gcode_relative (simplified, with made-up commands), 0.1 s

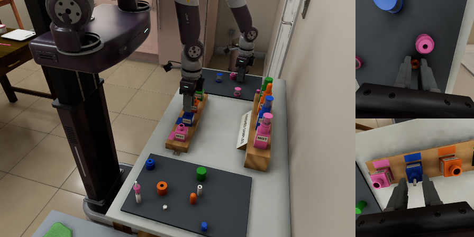R 350 -43 102, -2 0 -100, 2 100 0, 31. L 510 365 22, 0 -1 -100, 21 98 -1, 18. Base. Camera 524 -780 646, -22 75 -62, 96 29 1

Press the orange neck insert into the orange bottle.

T1 G91 G1 X-0.7 Y-3.1 Z15.5
T2 G91 G1 X0.0 Y0.0 Z0.0 A0.0 B0.0 C0.0 S10.1
